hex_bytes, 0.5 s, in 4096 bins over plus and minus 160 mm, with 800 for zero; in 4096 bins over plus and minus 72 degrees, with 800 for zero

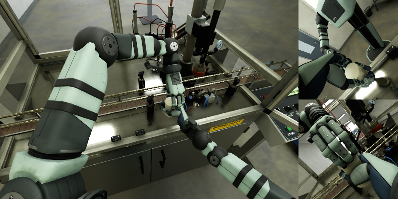R 56 488 403, -94 -4 33, 33 0 94, 3, tips 14 28 101, 16 48 102, 4 39 101, -10 43 100. L 88 450 392, 2 100 -1, -27 2 96, 46, tips 13 -9 105, 19 -68 105, 3 -68 105, -11 -60 102. Camera 622, 0 74 67, 100 0 0

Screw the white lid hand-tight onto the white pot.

8017B77F890C7F7809FFF80080080080080080080080480E8008008008088088148037F9C679CC800800800800800800800800800800800800
